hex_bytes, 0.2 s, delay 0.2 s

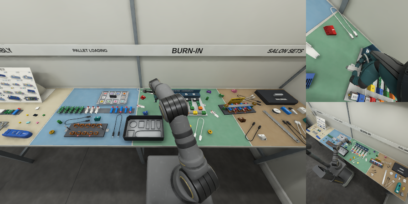R 32 612 559, 0 96 -27, 31 26 92, 3, tips 15 27 90, 17 48 92, 5 38 53. Base. Head 0 48. Camera 699, 0 74 67, 100 0 0

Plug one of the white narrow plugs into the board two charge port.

7D1817794856792650FFF800800800800800800800800800800800800800800
